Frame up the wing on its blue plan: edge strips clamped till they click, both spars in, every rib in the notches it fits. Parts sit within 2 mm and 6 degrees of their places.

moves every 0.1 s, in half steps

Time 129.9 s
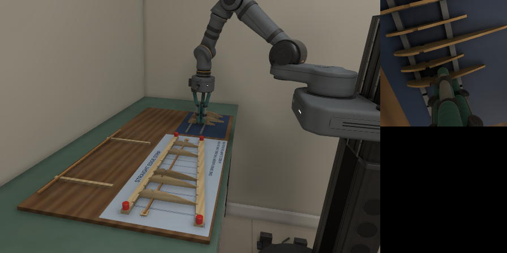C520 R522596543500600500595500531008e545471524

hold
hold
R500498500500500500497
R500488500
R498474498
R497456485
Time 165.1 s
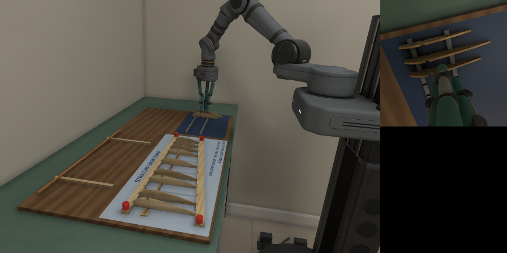C520 R528589568500600500595500531019e555473537

hold
R498514500
R500528500
R500534500
R500532500
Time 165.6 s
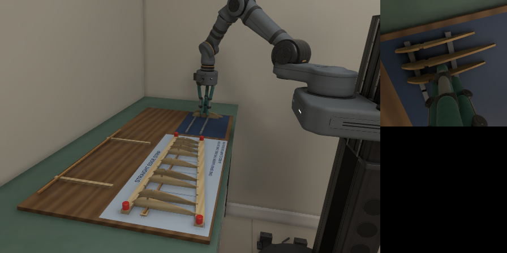C520 R528594568500600500595500531019e554476538

R500518500
hold
hold
R500500500500500500488
hold
hold
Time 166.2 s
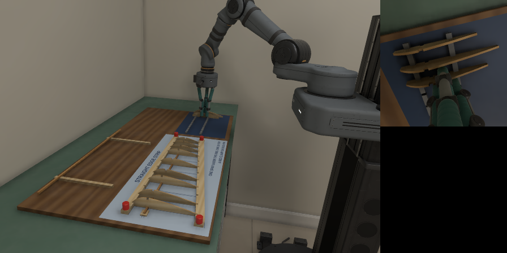C520 R528596568500600500595500531009e553477539

hold
hold
hold
R500498500500500500497
R500488500
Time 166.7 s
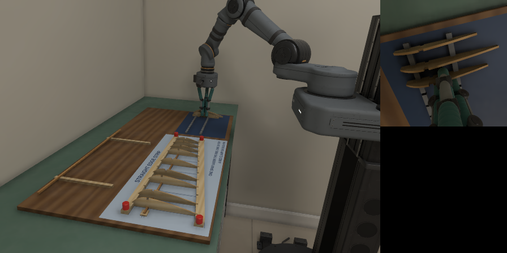C520 R528595568500600500595500531008e553477539

R500474498
R497456485
R493446466
R487460436e505460456
R482482410
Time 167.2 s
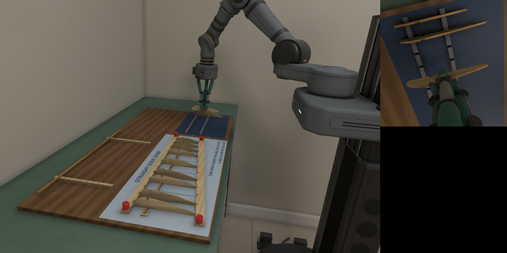C520 R525585558500600501595500531007e555468531

R480496400
R477500395
R479502396
R479500396
R479500396
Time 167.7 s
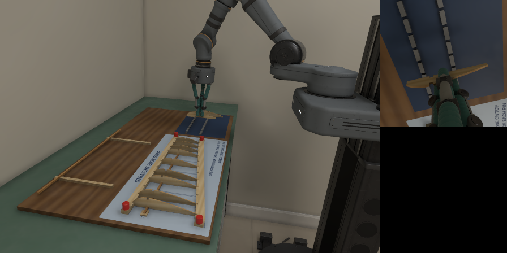C520 R519585530500600501595500531007e549462514

R479500396
R479500396
R479500394
R479500396
R479500396
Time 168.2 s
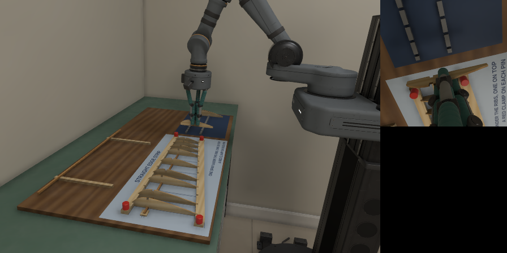C520 R513585501500600501595500531007e542459495

R478500398
R478500398
R479500396
R477500393
R477500395
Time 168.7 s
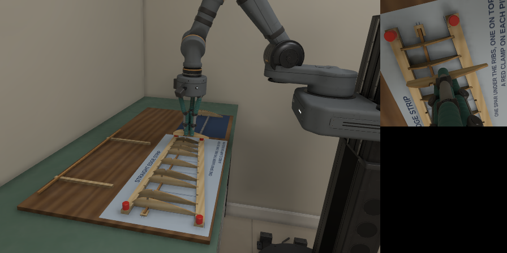C520 R507585473500600501595500531007e537459475

R479500396
R480500398
R478500398
R477500395
R479502396
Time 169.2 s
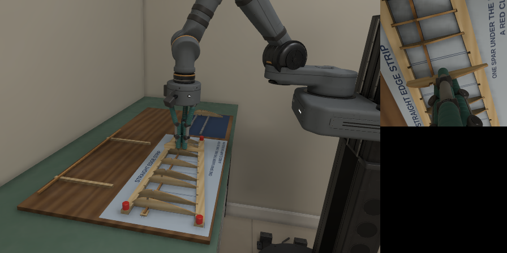C520 R501585444500600501595500531007e533462455

R482514410
R485526425
R490532457
R495530483
R498518498
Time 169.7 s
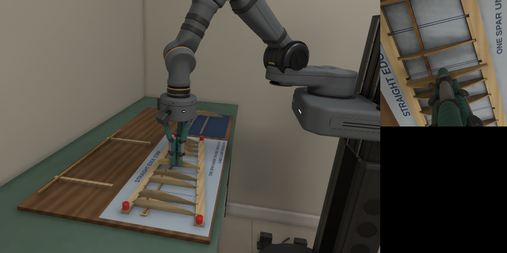C520 R498592431500600501595500531007e529468442

hold
hold
hold
R498502502
R498504502
R498508502
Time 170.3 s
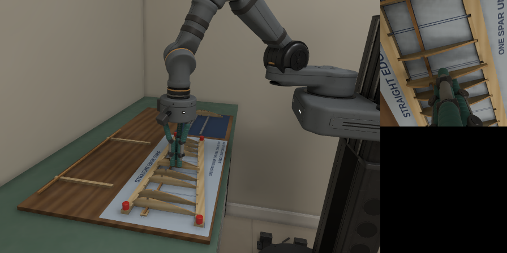C520 R497592431500600500595500531007e528469443

R498508502
R498506502
R496504501
R496504501
R498506500
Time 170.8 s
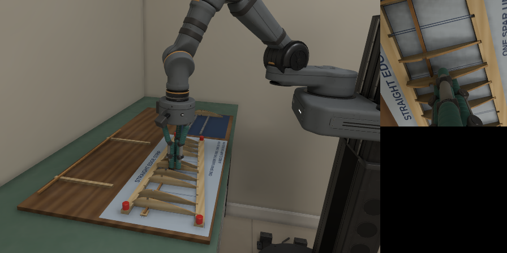C520 R497594431500600500595500531007e527470442

R500508500
R500510500
R500510500
hold
hold
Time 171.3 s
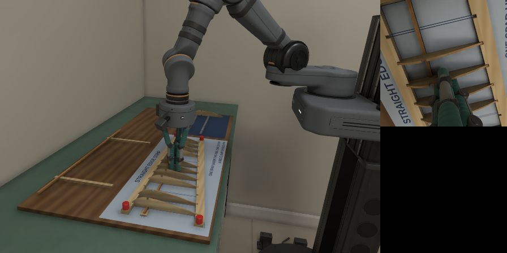C520 R497596431500600500595500531007e526472442

R500500500500500500511
hold
hold
hold
R502498500
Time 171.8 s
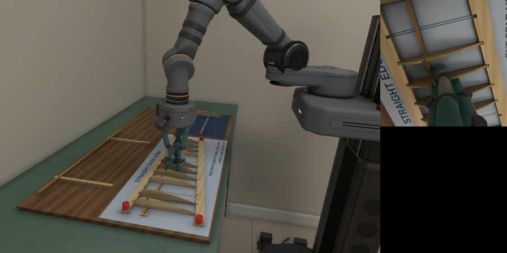C520 R497596431500600500595500531018e526472442

R502482500
R502462502
R504452519
R508454540
R514472572
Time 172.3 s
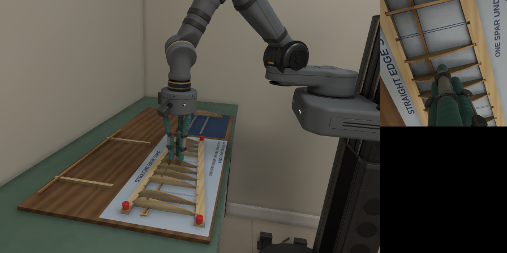C520 R498587436499600500595500531018e531465447

R519490596
R523500607
R523500607
R523500605
R523500607
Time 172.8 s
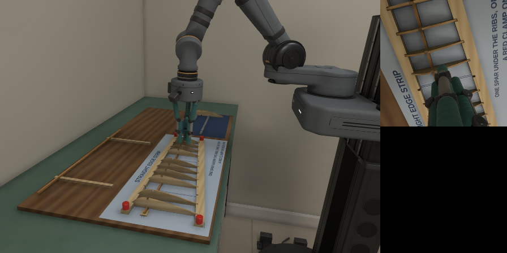C520 R504585463500600500595500531018e534460466

R521500606
R523500607
R523502605
R523500605
R523500607
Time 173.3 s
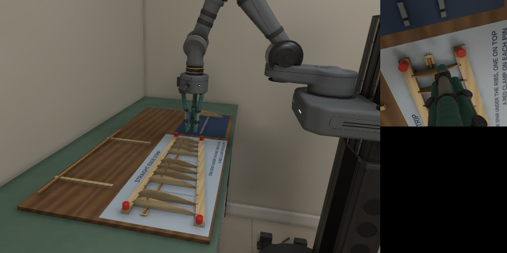C520 R511585492500600500595500531018e539460487

R521500606
R523500607
R523500605
R523500607
R523500607
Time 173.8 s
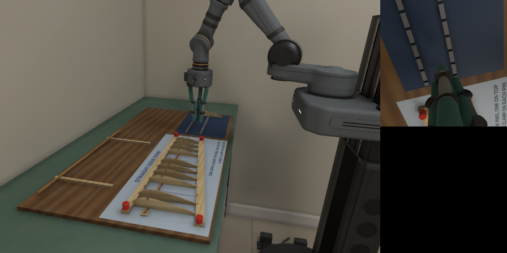C520 R517585521500600500595500531018e545461507

R523500607
R521500606
R521500604
R523500605
R523500607
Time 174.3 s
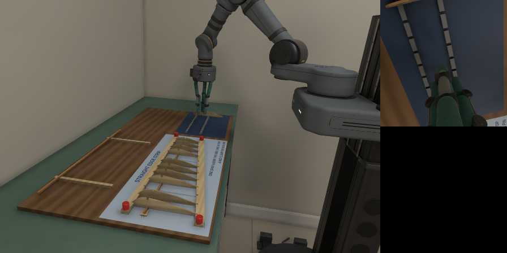C520 R524585550500600500595500531018e552466525

R521500604
R521500598
R518504583
R511512555
R505520527
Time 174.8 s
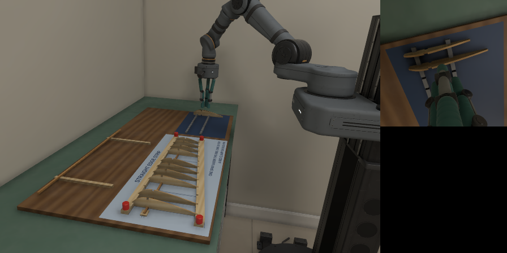C520 R529587573500600499595500531018e557474539

R500514510
hold
R500500500
hold
R500502498
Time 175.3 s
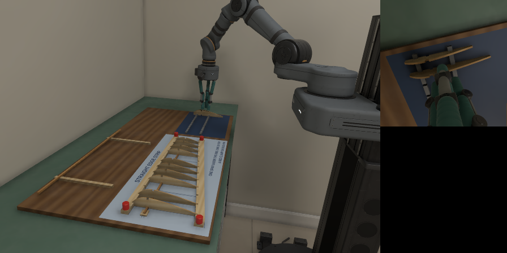C520 R529589575500600500595500531018e557475540

R505514497
R509526498
R506532499
R502532500
R500520498
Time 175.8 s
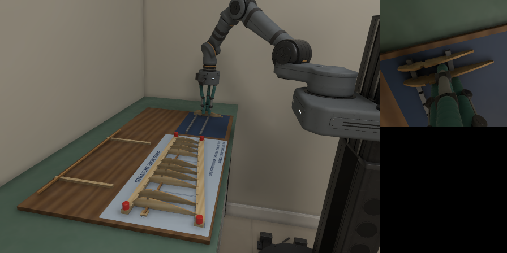C520 R530595574500600500595500531018e556478542

hold
hold
R500500500500500500488
hold
hold
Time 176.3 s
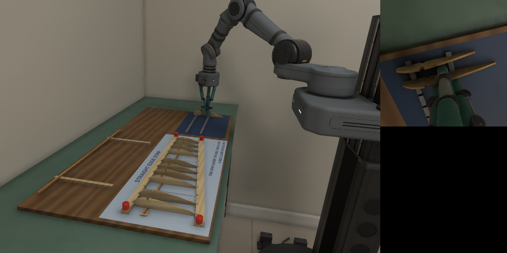C520 R530596574500600500595500531011e556479542

hold
hold
hold
R500498500
R500488500
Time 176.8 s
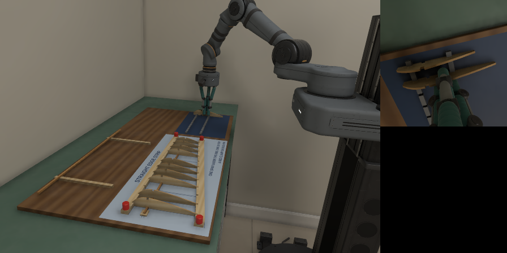C520 R530595574500600500595500531008e556479542

R500476498
R497456483
R492444462e513454466
R484458429
R481484404
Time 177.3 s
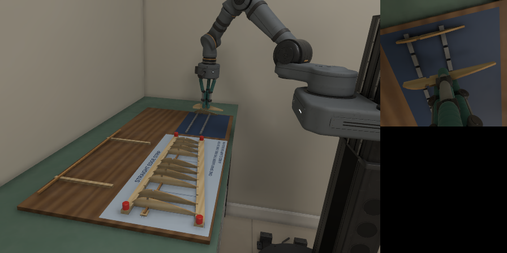C520 R528585563500600500595500531008e557470535

R476498389
R476500387
R478500389
R477500391
R476500389
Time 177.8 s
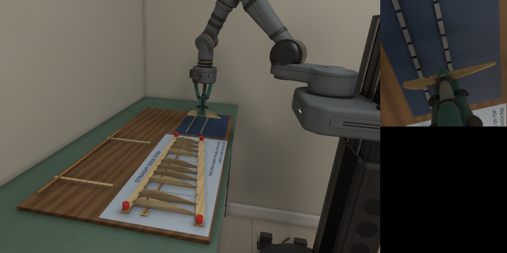C520 R521585533500600501595500531008e550462517

R476500389
R478500389
R478500389
R476500387
R476500389
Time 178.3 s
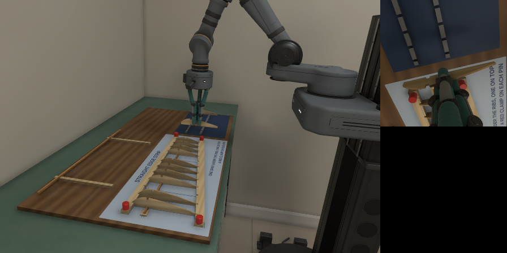C520 R515585502500600501595500531008e543459497

R476500389
R478500389
R478500389
R476500389
R476500389
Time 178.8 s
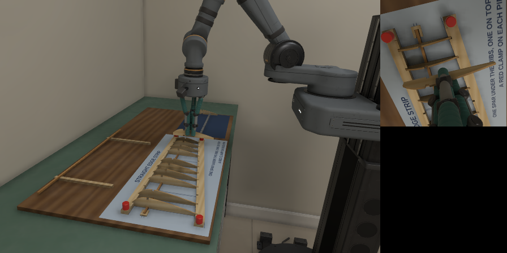C520 R508585472500600501595500531008e537459475

R478500389
R476500387
R478500389
R476500389
R476500389
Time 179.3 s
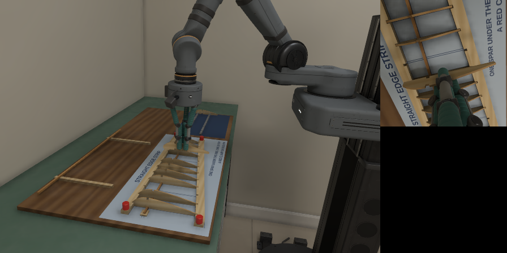C520 R501585442500600501595500531008e533462453

R478500389
R478500389
R476500389
R475502391
R479512402
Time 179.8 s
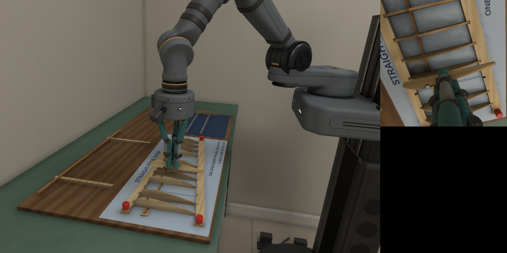C520 R495585412500600501595499531008e531468433

R483524415
R488532449
R494532478
R498520498
hold
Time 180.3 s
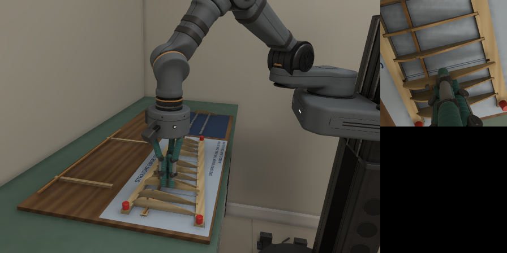C520 R493592403500600501595500531008e528476423

R500500502
hold
hold
R498504502
R496506501
R496508499
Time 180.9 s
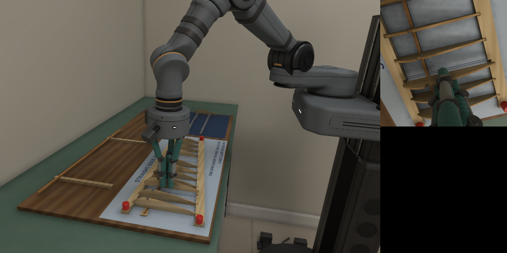C520 R492593403500600500595500531008e528476424

R498508500
R498506500
R496504501
R498504502
R500506502
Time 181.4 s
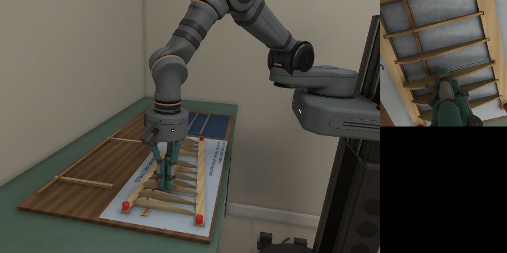C520 R492594403500600500595500531008e527478423

R500510500
R500510500
R500506500
R500502500
hold
hold
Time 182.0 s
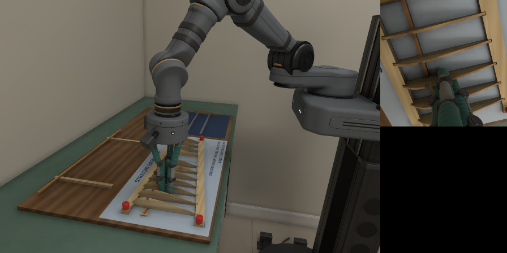C520 R492596403500600500595500531008e527478423

R500502500500500500511
hold
hold
hold
R500488500
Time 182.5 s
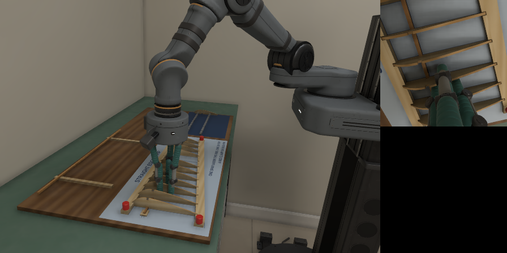C520 R492596403500600500595500531019e527479423

R500466500
R504454511
R509450528
R511464555
R516484583
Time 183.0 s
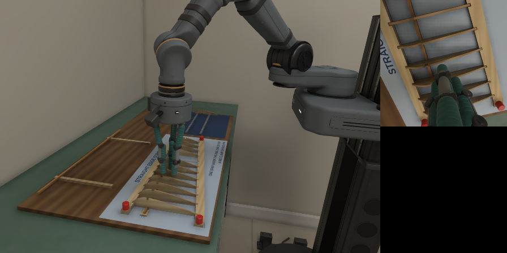C520 R494586412499600500595501531019e531470429

R520498602
R523500607
R523500607
R523500607
R521500606
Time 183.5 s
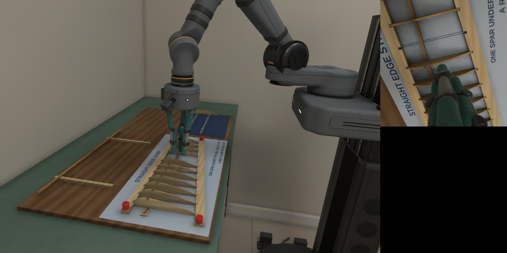C520 R500585441499600500595501531019e532463448

R521500606
R521502606
R521500606e510494580
R523500607
R521500606
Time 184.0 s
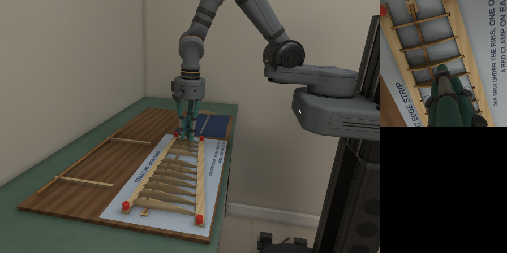C520 R507585470500600500595500531019e535460469

R521500606
R521500604
R523500607
R523500607
R523500607
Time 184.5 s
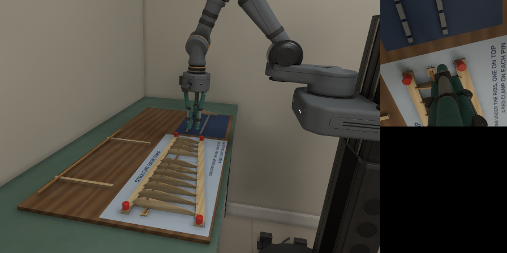C520 R513585498500600500595500531019e540460490

R521500606
R521500606
R521500606
R523500607
R521500606
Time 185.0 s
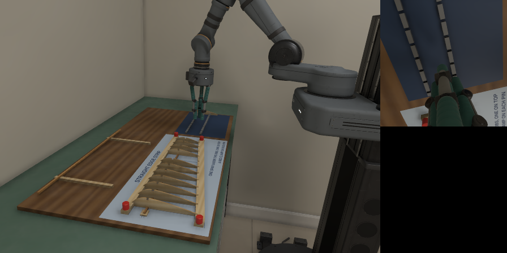C520 R519586527500600499595500531019e546462510

R521500606
R521500606
R523500607
R523500607
R521500606
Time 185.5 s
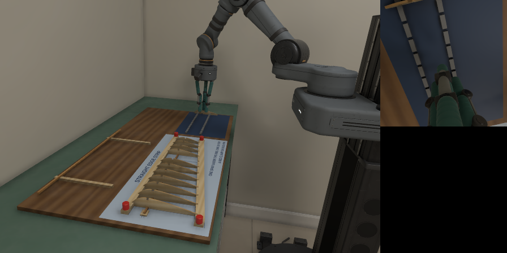C520 R525586556500600499595500531019e553467528

R520500604
R520500602
R520502594
R515508575
R508518542
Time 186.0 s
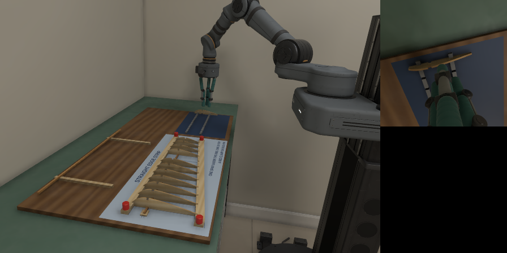C520 R530587580500600499595500531019e558476542

R501518516
hold
hold
R500500498
hold
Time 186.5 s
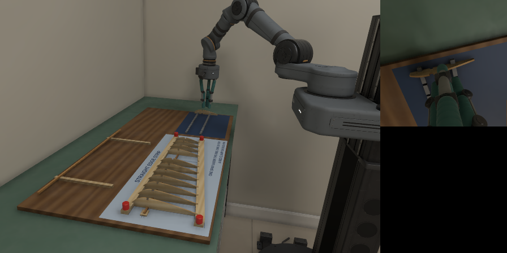C520 R531589581500600500595500531019e558478544

R498508500
R496520501
R494530501
R496534501
R498526500
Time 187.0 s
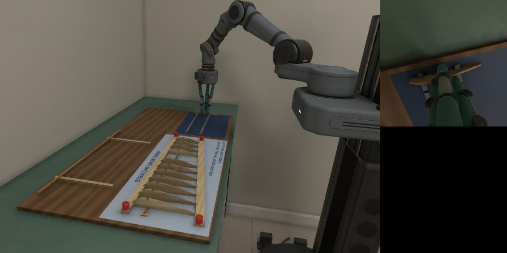C520 R530595581500600500595500531019e557482545

R500512500
hold
hold
R500500500500500500488
hold
hold
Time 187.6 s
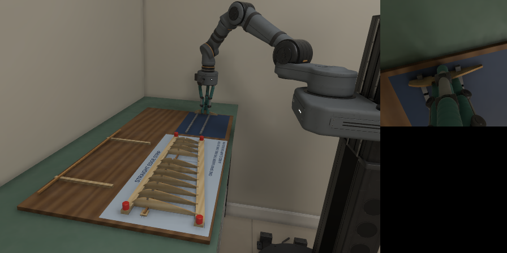C520 R530596581500600500595500531013e556483546

hold
hold
hold
R500492500500500500497
R500482500
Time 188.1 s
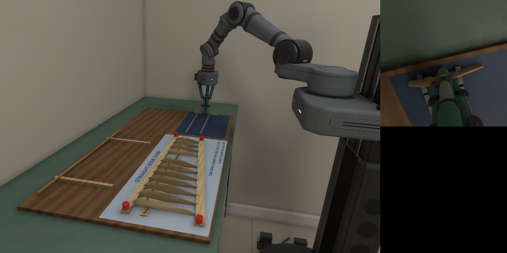C520 R530595581500600500595500531008e556482545

R498466491
R495448474
R488450449
R482472419
R478492399
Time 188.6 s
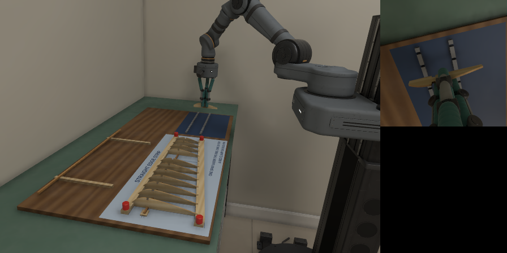C520 R527585570500600500595500531007e556472537

R477500391
R477500391
R477500391
R475500391e479480441
R475500393
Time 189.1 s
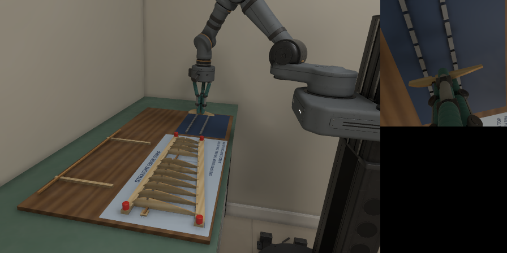C520 R520585541500600501595500531007e550464519

R479500392
R477500391
R475500391
R475500391
R477500393
